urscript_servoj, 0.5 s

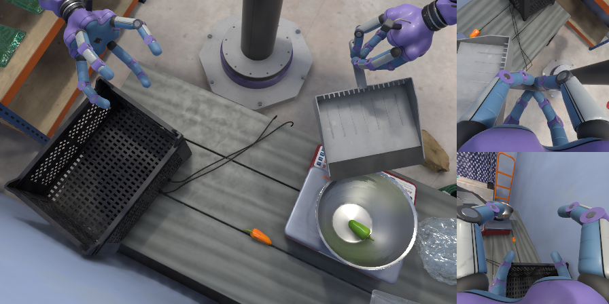R joints -2 24 91 124 -61 45, 621 -211 480, 60 79 -11, 70 -59 -41, 146, tips 0 -87 179, 79 0 179, 0 79 179, -79 0 179. L joints -25 54 116 100 -74 108, 396 298 376, 16 -55 -82, -28 -82 49, 18, tips 0 15 174, 14 6 174, -10 -22 178, -23 -10 176. Camera 958 97 1239, -28 -7 -96, -23 97 -1
servoj([-0.0300, 0.4225, 1.5851, 2.1556, -1.0709, 0.7807]) # right
rq_move(64) # right
set_thumb([0.000, -0.087, 0.179]) # right
set_index([0.079, 0.000, 0.179]) # right
set_middle([0.000, 0.079, 0.179]) # right
set_ring([-0.079, 0.000, 0.179]) # right
servoj([-0.4306, 0.9472, 2.0197, 1.7370, -1.2833, 1.8827]) # left
rq_move(232) # left
set_thumb([0.000, 0.015, 0.174]) # left
set_index([0.014, 0.006, 0.174]) # left
set_middle([-0.010, -0.022, 0.178]) # left
set_ring([-0.023, -0.010, 0.176]) # left

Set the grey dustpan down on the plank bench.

servoj([-0.2526, 0.4409, 1.8169, 1.9364, -0.9926, 0.9539]) # right
rq_move(116) # right
set_thumb([0.000, -0.068, 0.179]) # right
set_index([0.056, 0.000, 0.179]) # right
set_middle([0.000, 0.056, 0.179]) # right
set_ring([-0.056, 0.000, 0.179]) # right
servoj([-0.6319, 0.7806, 2.1419, 1.5122, -1.1767, 1.7129]) # left
rq_move(251) # left
set_thumb([0.000, 0.000, 0.164]) # left
set_index([-0.007, 0.000, 0.157]) # left
set_middle([0.001, 0.011, 0.155]) # left
set_ring([0.006, 0.000, 0.157]) # left
